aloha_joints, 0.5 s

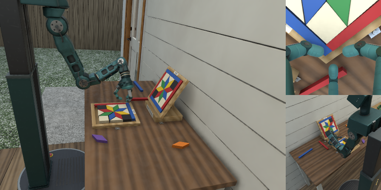R joints 2 15 110 -40 -106 -126, 454 -84 863, 0 -1 -100, -27 96 -1, 38, tips 0 -27 136, 23 13 136, -23 13 137. Torso joints 662. Base. Camera 170 -1185 1431, 31 85 -42, 95 -30 9
[0.037, 0.255, 1.913, -0.700, -1.842, -2.193, 0.25, 0.000, -0.027, 0.136, 0.023, 0.013, 0.136, -0.023, 0.013, 0.137, 0.662, 0.000, 0.000, 0.000]

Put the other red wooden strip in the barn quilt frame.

[-0.115, 0.642, 1.178, -0.726, -1.852, -1.630, 0.25, 0.000, -0.027, 0.136, 0.023, 0.014, 0.136, -0.023, 0.013, 0.137, 0.662, 0.000, 0.000, 0.000]
